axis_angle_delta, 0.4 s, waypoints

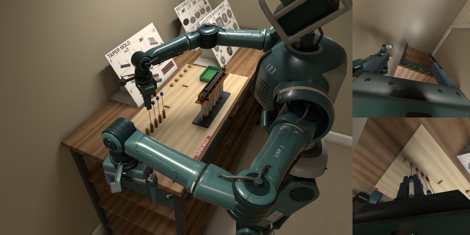R 574 -22 1021, 0 0 -100, 64 -77 0, 12. L 451 449 1108, 0 0 -100, 100 -8 0, 110. Base. Camera 202 853 1742, 21 -73 -65, -97 -23 -5

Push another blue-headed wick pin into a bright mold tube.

right position: -0.8 -0.6 8.3; gripper: 0.0
base: 0.0 0.0 0.0
